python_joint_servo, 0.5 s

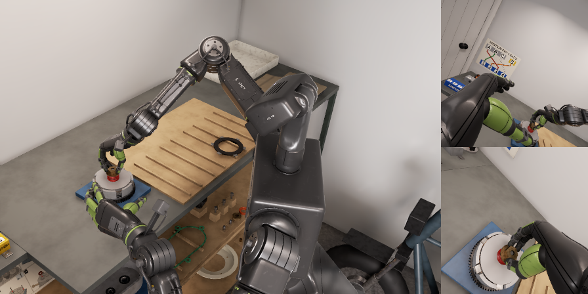R joints -51 144 38 111 69 -54 97, 524 -223 106, 0 1 -100, 95 -31 -1, 19, tips 14 31 124, 24 66 126, 5 64 125, -10 42 57, -22 42 51. L joints 23 46 -3 140 65 -50 80, 407 107 304, 16 -96 -24, -97 -10 -24, 96, tips 15 12 123, 21 -106 124, 4 -106 125, -13 -107 122, -28 -104 102. Torso joints 380. Base. Camera 135 987 1107, 4 -81 -58, -99 -11 9
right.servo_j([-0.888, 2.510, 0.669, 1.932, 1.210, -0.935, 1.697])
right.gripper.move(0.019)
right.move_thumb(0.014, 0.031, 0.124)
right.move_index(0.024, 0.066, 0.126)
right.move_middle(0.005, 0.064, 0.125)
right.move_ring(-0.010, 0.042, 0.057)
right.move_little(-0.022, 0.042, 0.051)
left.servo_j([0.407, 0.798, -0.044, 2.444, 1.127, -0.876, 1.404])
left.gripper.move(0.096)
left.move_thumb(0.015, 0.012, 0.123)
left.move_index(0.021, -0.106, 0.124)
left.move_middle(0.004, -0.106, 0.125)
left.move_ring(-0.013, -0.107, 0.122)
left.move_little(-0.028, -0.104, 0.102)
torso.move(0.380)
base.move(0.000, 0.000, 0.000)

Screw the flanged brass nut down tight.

right.servo_j([-1.070, 2.549, 0.919, 1.833, 1.270, -1.362, 1.997])
right.gripper.move(0.024)
right.move_thumb(0.015, 0.027, 0.124)
right.move_index(0.025, 0.069, 0.126)
right.move_middle(0.005, 0.067, 0.125)
right.move_ring(-0.010, 0.041, 0.056)
left.servo_j([0.405, 0.798, -0.044, 2.443, 1.128, -0.875, 1.403])
